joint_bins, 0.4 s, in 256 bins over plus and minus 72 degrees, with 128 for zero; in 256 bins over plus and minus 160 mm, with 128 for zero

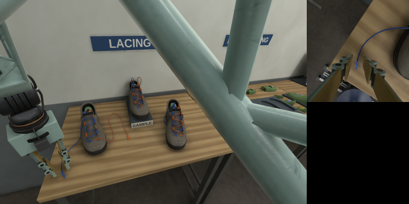R joints -33 48 99 0 34 6, 709 434 38, 0 0 -100, 45 -89 0, 34. Torso joints 162. Camera 305 176 585, 79 -25 -56, -28 -96 3

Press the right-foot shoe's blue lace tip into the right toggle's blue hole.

128 129 129 127 125 129 26 128
